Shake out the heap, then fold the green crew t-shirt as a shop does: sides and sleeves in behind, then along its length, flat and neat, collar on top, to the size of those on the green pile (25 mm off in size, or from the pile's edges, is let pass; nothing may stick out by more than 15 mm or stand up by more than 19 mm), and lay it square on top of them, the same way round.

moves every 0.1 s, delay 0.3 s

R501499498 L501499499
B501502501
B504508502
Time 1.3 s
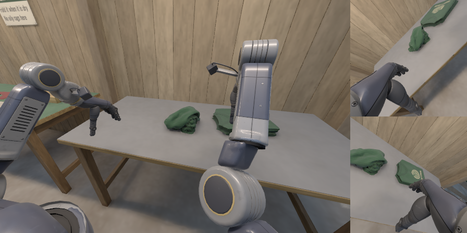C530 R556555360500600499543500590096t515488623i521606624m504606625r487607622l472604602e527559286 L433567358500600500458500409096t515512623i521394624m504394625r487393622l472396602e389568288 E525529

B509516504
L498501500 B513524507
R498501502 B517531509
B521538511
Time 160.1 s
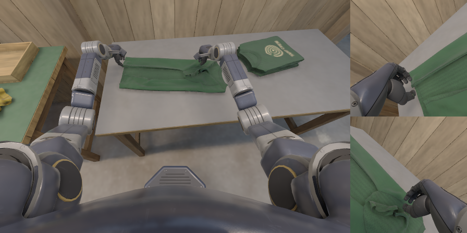C563 R539631412495598521476478595006t515536624i521557626m504557625r488557622l472559609e571601302 L423629413500598521496521402026t515474624i521433625m504432625r488432622l472430609e419598300 E500562

R503525492496497499500i500501500 L500499499
R501521499
R499514503
R499507503500500500500
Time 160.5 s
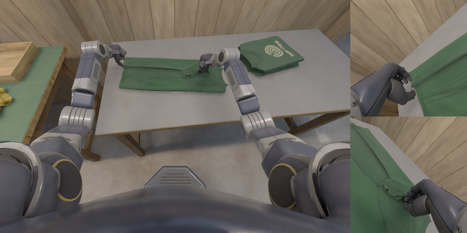C563 R542639403496599512466487593003t515538624i521556626m504556625r488557622l472559609e573604299 L423629413500598521496521402026t515474624i521433625m504432625r488432622l472430609e419598300 E500562

hold
hold
hold
hold
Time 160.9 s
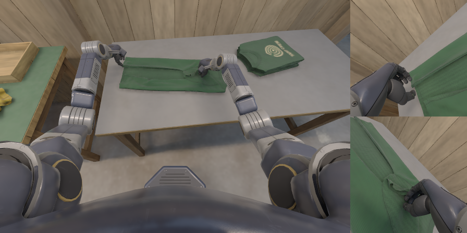C563 R542647404496599509465490593004t515538624i521556625m504556625r488557622l472559609e571604299 L422629413500598521496521402026t515474624i521433625m504432625r488432622l472430609e419598300 E500562

hold
R499499501
R497499504501500500500
R496499508503500501500
R495499511504500502500
R494499513504500502500
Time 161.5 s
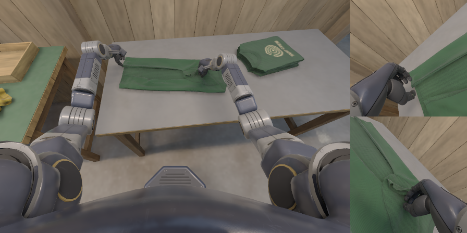C563 R542647404496599510465490593004t515538624i521556625m504556625r488557622l472559609e571603300 L422629413500598521496521402026t515474624i521433625m504432625r488432622l472430609e419598300 E500562

R494499514505500501500
R494499514505500501500
R495499513505500502500
R495499512505500502500
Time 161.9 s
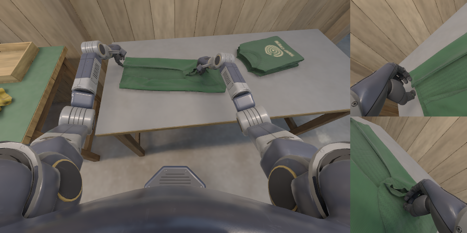C563 R539647410494599514465485592004t515538624i521556625m504556625r488557622l472559609e569601303 L422629413500598521496521402026t515474624i521433625m504432625r488432622l472430609e419598300 E500562

R495498511505500502500
R495499510505500502500
R496499509505500502500
R496499508505500502500
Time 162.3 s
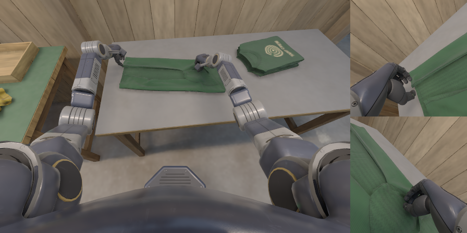C563 R537647416492597521465477591004t515538624i521556625m504556625r488557622l472559609e565598306 L422629413500598521497521402026t515474624i521433625m504432625r488432622l472430609e419598300 E500562

R496499506505500501500
R497498505505501501500
R497498504505501502500
R498498503505500502500
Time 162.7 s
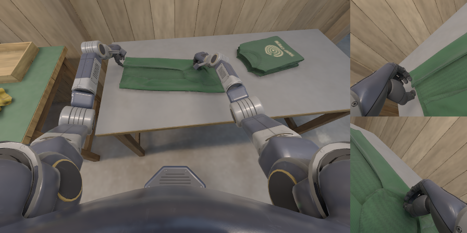C563 R535647422489595528466470589004t515538624i521556625m504556625r488557622l472559609e562596308 L422629413500598521496521402026t515474624i521433625m504432625r488432622l472430609e419598300 E500562

R498499501504500501500
R498497500503501501500
R498495499502502501500
R498490499501503501500
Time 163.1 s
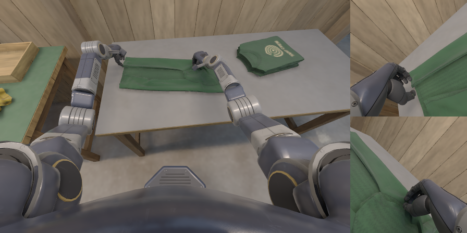C563 R533646425487593535467462587004t515538624i521556625m504556625r488557622l472559609e560595309 L422629413500598521497521402026t515474624i521433625m504432625r488432622l472430609e419598300 E500562

R499487498500503500500
R499484498500503500500
R499483498500503500500e506498501
R499482498e506497501
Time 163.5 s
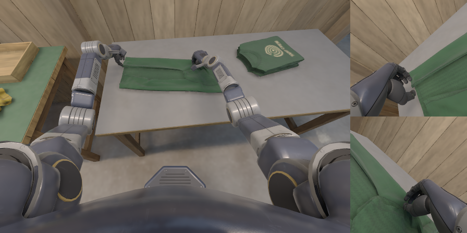C563 R532644426486591538470459586004t515538624i521556625m504556625r488557622l472559609e559597308 L422629413500598521496521402026t515474624i521433625m504432625r488432622l472430609e419598300 E500562

R500483499500502500500
R499488498
R500491498500501500500
hold
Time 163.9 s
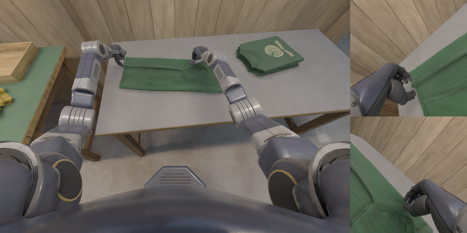C563 R532638426488591539473459587004t515538624i521556625m504556625r488557622l472559609e562597307 L422629413500598521496521402026t515474624i521433625m504432625r488432622l472430609e419598300 E500562

hold
hold
hold
hold
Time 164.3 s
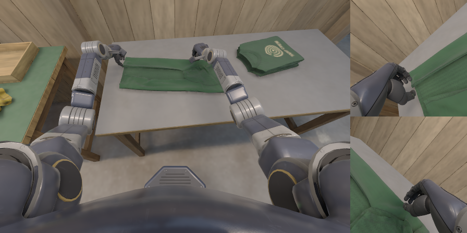C563 R532634426489592539475460588004t515538624i521556625m504556625r488557622l472559609e563597307 L422629413500598521496521402026t515474624i521433625m504432625r488432622l472430609e419598300 E500562

R499498497
hold
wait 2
R500499497t500492500i500508500m500509500r500508500l500508500 L503499496500503500500t500502500i500498500m500498500r500498500l500498500
R499498496499499499500t500487500i500513500m500513500r500512500l500511500 L507498493500506500500
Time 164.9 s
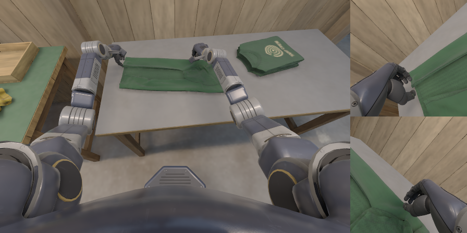C563 R531634426489591539475460588004t515538624i521556625m504556625r488557622l472559609e563597307 L422629413500598521496521402026t515474624i521433625m504432625r488432622l472430609e419598300 E500562

R498497494498498499500r500511500l500511500 L510497490500509501500m500499500
R497495493498498499500m500506500 L513497487499512501500
R497496492498497499500 L516498484499515501500
R497496491497497499500 L518497483499516502500
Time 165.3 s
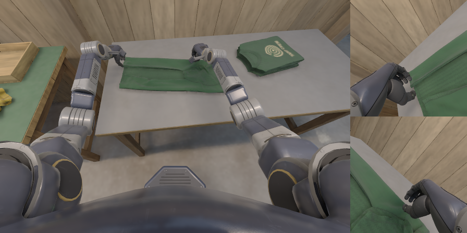C563 R531634425489592538474460588017t515531624i521563625m504563625r488564622l472566609e563597307 L424629412501598521492521402029t515475624i521431625m504431625r488431622l472429609e418598299 E500562

R496495491497497498500 L519497483499517502500e495500497
R495495491497497498500 L519497483499517502500
R496496491497496499500 L518497483499517502500
R496496491497496499500 L519498482498517501500
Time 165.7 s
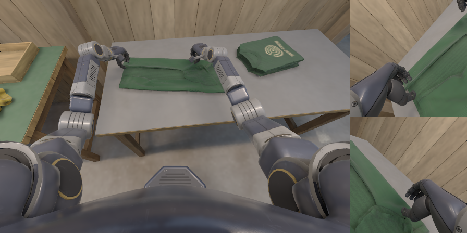C563 R530633422489593534470464588030t515525624i521569625m504569625r488570622l472572609e564598306 L430628406503598519471519406030t515476624i521431625m504431625r488430622l472429609e417600296 E500562

R496495491497497498500 L519497482498517501500
R496495491496497498500 L519497483499517502500
R496495491496497499500 L519497483499518502500
R496496491497497499500 L519497482498518501500
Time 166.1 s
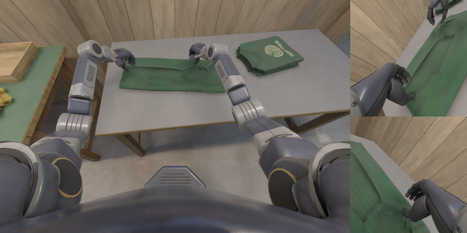C563 R528631419490595529464469588030t515525624i521569625m504569625r488570622l472572609e565598306 L439627398505599516447516417030t515476624i521431625m504431625r488430622l472429609e416601295 E500562

R497496491497497498500 L518497482498517501500
R496496491497497498500 L519497483499517502500
R496496492497496498500 L519497483499517502500
R496496492497496499500 L519497482499517502500
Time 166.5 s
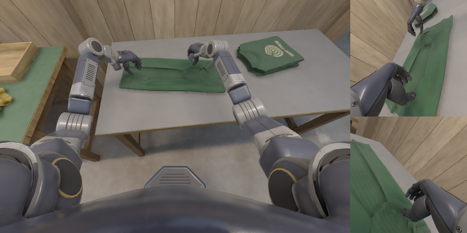C563 R526629415491597524460475588030t515525624i521569625m504569625r488570622l472572609e565597307 L447627391506599513426513434030t515476624i521431625m504431625r488430622l472429609e416601296 E500562

R496496491497497499500 L519498482498517502500
R496495491497497498500 L519498483498517502500
R496496491497497498500 L518497483499517501500
R495496491496497499500 L518497483499517501500
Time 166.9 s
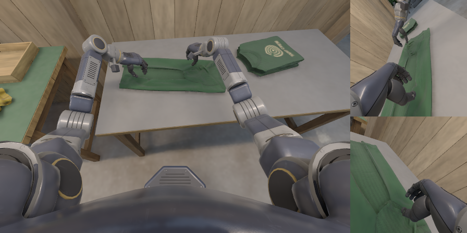C563 R524628412493598519454480587030t515525624i521569625m504569625r488570622l472572609e565596307 L455626384506599510411510455030t515476624i521431625m504431625r488430622l472429609e417600297 E500562

R496496491496497499500 L519497482499517502500e503492509
R496495492497496498500 L519497482499517502500
R496496491497496498500 L519497482498517502500
R496496491497497498500 L519498483498517502500
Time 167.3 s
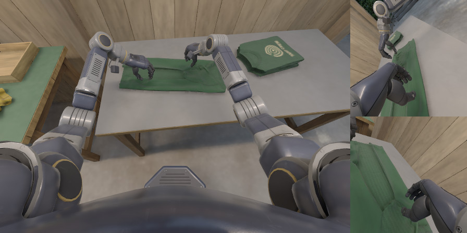C563 R522627408494599513450486585030t515525624i521569625m504569625r488570622l472572609e565595308 L463625376506600507402507480030t515476624i521431625m504431625r488430622l472428609e419598300 E500562

R496496491497497499500 L519498483499517502500
R496496491497497499500 L519497482499517502500
R496495491497497498500 L519497482499517502500
R495495492497497498500 L518497483499517501500
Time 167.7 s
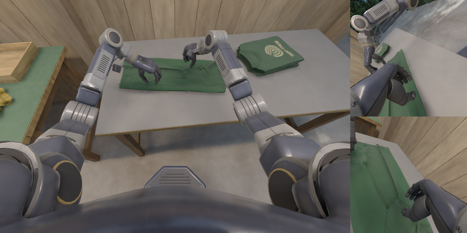C563 R520625405497600508445491583030t515525624i521569625m504569625r488570622l472572609e565594309 L471624369504600503400503506030t515476624i521431625m504431625r488430622l472429609e421596303 E500562

R496496492497497499500 L517498484498515501500
R497497493497497499500 L515498486499513501500
R497497495498498499500 L511498489499510501500
R498498496 L507498492499507501500
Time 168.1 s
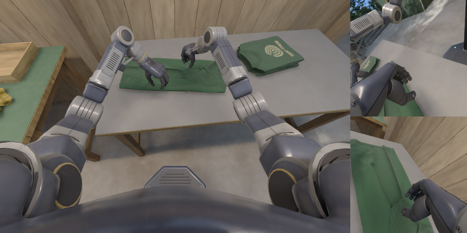C563 R518623401499600504441496581030t515525624i521569625m504569625r488570622l472572609e564593310 L480623361502600501405501532030t515476624i521431625m504431625r488430622l472429609e425594306 E500562

R499499497 L504499496
hold
hold
hold
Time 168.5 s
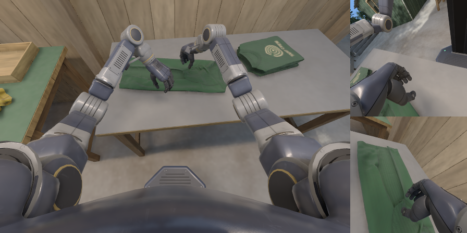C563 R517623399500600501439500579030t515525624i521569625m504569625r488570622l472572609e564592311 L485622357500600499411500546030t515476624i521431625m504431625r488430622l472428609e429592308 E500562

hold
R500499499500499500500 B501500501
B505498507
R500499499500500500500 B512494518
B521490532
B530488544
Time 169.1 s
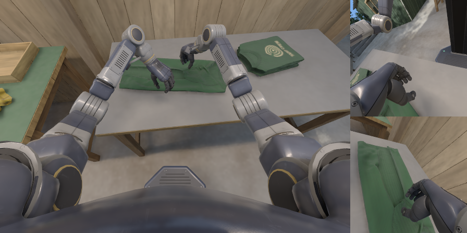C563 R517623399500600500439500579030t515525624i521569625m504569625r488570622l472572609e564592311 L485622357500600499412500547030t515476624i521431625m504431625r488430622l472428609e429592309 E500562

B538485554
B544483562
B548482568
B550481572
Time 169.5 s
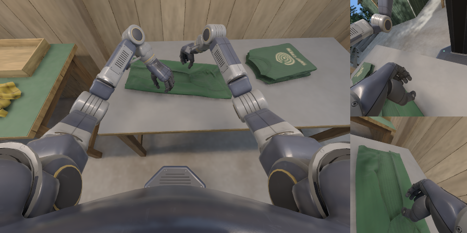C562 R517622400500600501439499579030t515525624i521569625m504569625r488570622l472572609e564592312 L485622358500600500412500547030t515476624i521431625m504431625r488430622l472428609e429592310 E500562

B551481574
B550481573
B547482568
B543484562
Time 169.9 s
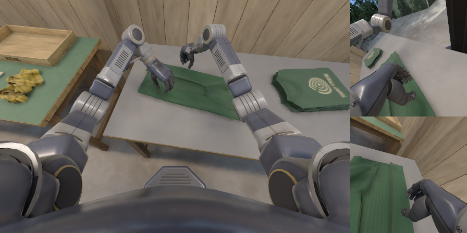C563 R517623399500600500439500579030t515525624i521569625m504569625r488570622l472572609e564592311 L485623357500600499412500547030t515476624i521431625m504431625r488430622l472428609e429592309 E500562

B537486554
B530488544
B522490533
B513494520
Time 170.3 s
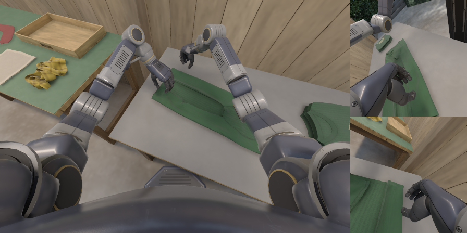C563 R517623399500600500439500579030t515525624i521569625m504569625r488570622l472572609e563592310 L485623356500600499412500547030t515476624i521431625m504431625r488430622l472428609e429592308 E500562

B505498508
hold
hold
hold
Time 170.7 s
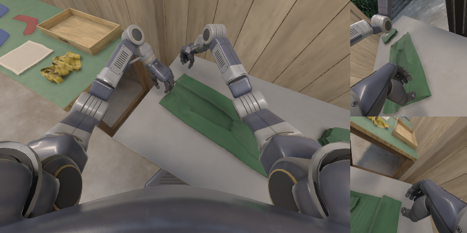C563 R517623398500600500438500579030t515525624i521569625m504569625r488570622l472572609e564592309 L485623356500600499412500547030t515476624i521431625m504431625r488430622l472428609e429592307 E500562

hold
hold
hold
hold
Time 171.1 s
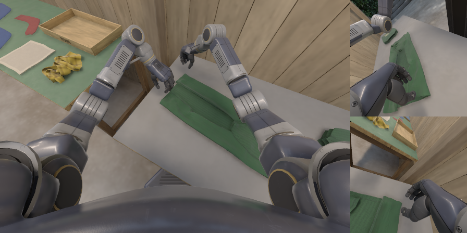C563 R517622399500600500439500579030t515525624i521569625m504569625r488570622l472572609e564592311 L485622357500600499412500547030t515476624i521431625m504431625r488430622l472428609e429592309 E500562

hold
hold
R500500499 L500500499
R500505499e499504501 L500505499e501504501
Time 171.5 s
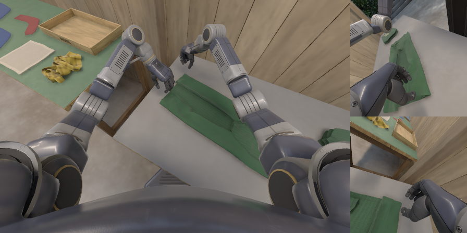C563 R517623399500600500439500579030t515525624i521569625m504569625r488570622l472572609e564592311 L485622357500600499412500547030t515476624i521431625m504431625r488430622l472428609e429592308 E500562

R500513499e499513501 L500513499e501513501
R500521499e499520501 L500521499e501520501
R500524499e499522501 L500524499e501522501
R500523499e499521500 L500523499e501522500
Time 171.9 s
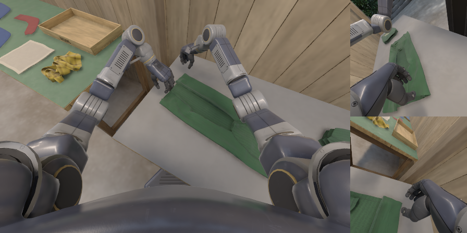C563 R517623399500600500439500579030t515525624i521569625m504569625r488570622l472572609e564591311 L485623357500600499412500547030t515476624i521431625m504431625r488430622l472428609e429591308 E500562

R500519498e499520501 L500520499e501520501
R500513498e499516502 L500513499e501516502
L500505499
hold
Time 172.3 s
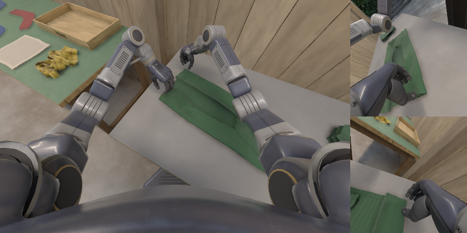C563 R517624399500600500439500579030t515525624i521569625m504569625r488570622l472572609e564591310 L485624357500600499411500547030t515476624i521431625m504431625r488430622l472428609e429591308 E500562

hold
L500500498
hold
R500501500t500497500i500503500m500503500r500503500l500503500 L500500499t500503500i500497500m500497500r500497500l500497500
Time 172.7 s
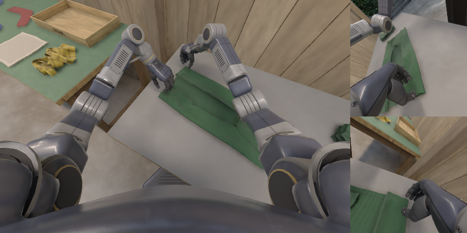C563 R517622399500600500439500579030t515525624i521569625m504569625r488570622l472572609e564592311 L485622357500600499412500547030t515476624i521431625m504431625r488430622l472428609e429592309 E500562

R499502502500499500500 L500503499500501500500
R497503505500497500500i500502500r500502500 L500506499500502500500t500502500i500498500m500498500r500498500
R495507507500495500500 L501510499500503500500
R495511508500494500500 L501512500501504500500
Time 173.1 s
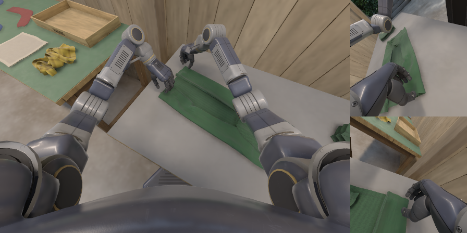C563 R517623399500600500438500579033t515523624i521571625m504571625r488571622l472573609e564592311 L485623357500600499412500547033t515477624i521429625m504429625r488429622l472427610e429592308 E500562

R496512507500494500500 L500513500501504500500
R497513505500495500500 L500513499500504500500
R498514502501496500500 L501513498
R500514500 L501512499
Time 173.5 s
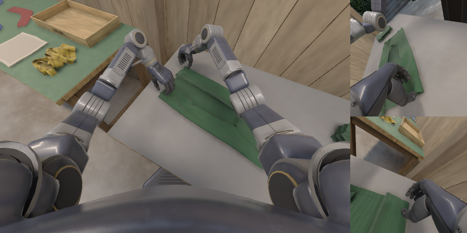C563 R515627403500600500433500574035t515522624i521572625m504572625r487573622l472575609e561588313 L485627357500600500414500551035t515478624i521428625m504428625r488427622l472426609e430593308 E500562

R500512498500499500500 L500510499
R500508498 L500507499
R500504499
L500500499
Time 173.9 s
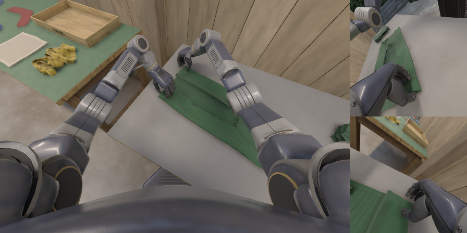C563 R514633404500600500429500570035t515522624i521572625m504572625r487573622l472575609e558587314 L485633357500600499416500554035t515478624i521428625m504428625r488427622l472426609e432594308 E500562

hold
R501499498
hold
hold
L500500499
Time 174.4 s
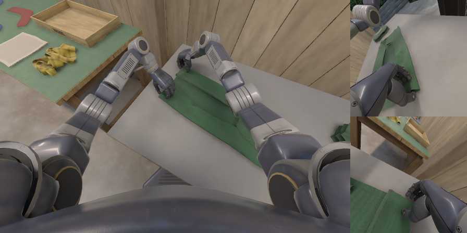C563 R514635404500600500429500570035t515522624i521572625m504572625r487573622l472575609e557587314 L485634357500600500416500554035t515478624i521428625m504428625r488427622l472426609e432594308 E500562

R500501499 L500502499
R500503499 L500505499
R500502498 L500505499
hold
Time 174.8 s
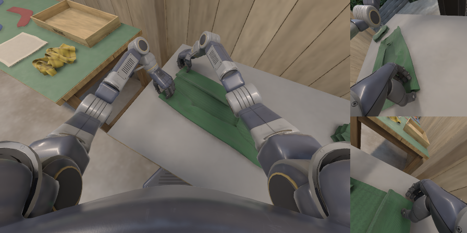C563 R514635404500600500429500570035t515522624i521572625m504572625r487573622l472575609e557588314 L485635357500600500416500554035t515478624i521428625m504428625r488427622l472426609e432594308 E500562

hold
R500502499
L499502499
Lm500499501
hold
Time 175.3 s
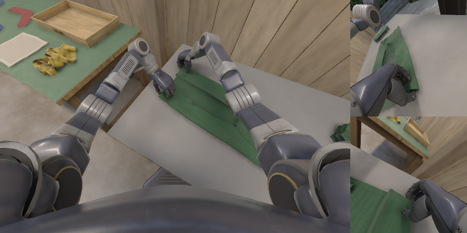C563 R514636404500600500429500570035t515522624i521572625m504572625r487573622l472575609e557588314 L485635357501600499416501554035t515478624i521429625m504429625r488427622l472426609e432595308 E500562

hold
Li500499501m500499502
hold
hold
Rt500499501 L500503499
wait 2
Rt500505500i500495500m500495500r500494500l500495500 Lt500495500i500506500m500505500r500505500l500505500
R501502498t500507500 L500502499i500507500
R502502497i500494500m500495500r500494500l500495500 L501502498i500507499m500506500r500505500l500505500
R502502497t500507499i500494500m500495500r500494500l500495500 L501502498t500496500i500507499m500505500r500505500l500506500
